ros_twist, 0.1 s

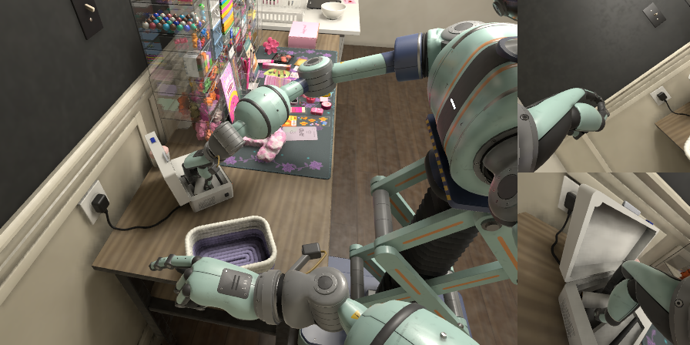R 675 -21 36, 0 1 -100, 98 -21 0, 12, tips 15 27 124, 15 65 125, 7 44 68, -10 41 60. L 528 382 251, 61 0 -79, -79 0 -61, 0, tips 33 -78 94, 29 -110 121, 5 -41 64, -10 -37 59. Camera 373 577 731, 14 -69 -71, -98 -19 -1

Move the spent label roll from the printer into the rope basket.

right_twist: {linear: {x: 0.000, y: 0.000, z: 0.077}, angular: {x: 0.00, y: 0.00, z: 0.00}}
right_gripper: {position: 0.000}
right_thumb: {thumb_x: 0.000, thumb_y: 0.000, thumb_z: 0.000}
right_index: {index_x: 0.000, index_y: 0.000, index_z: 0.000}
right_middle: {middle_x: 0.000, middle_y: 0.000, middle_z: 0.000}
right_ring: {ring_x: 0.000, ring_y: 0.000, ring_z: 0.000}
left_twist: {linear: {x: 0.000, y: 0.000, z: 0.000}, angular: {x: 0.00, y: 0.00, z: 0.00}}
left_gripper: {position: 0.001}
left_thumb: {thumb_x: 0.000, thumb_y: 0.000, thumb_z: 0.000}
left_index: {index_x: 0.000, index_y: 0.000, index_z: 0.000}
left_middle: {middle_x: 0.000, middle_y: 0.000, middle_z: 0.000}
left_ring: {ring_x: 0.000, ring_y: 0.000, ring_z: 0.000}
